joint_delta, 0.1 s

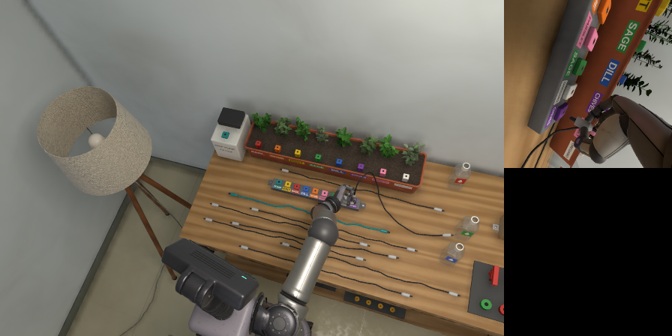R joints 101 10 13 79 31 55 -97, 635 -257 874, 31 -82 -48, 94 35 2, 3, tips 15 28 90, 15 48 92, 5 38 53, -8 36 47. Torso joints 820. Base. Camera -33 -305 2460, 38 27 -89, 33 -93 -15

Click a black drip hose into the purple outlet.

R480512514485478500516497t501506497i501493497m500500500r500500500 T499 B500500500
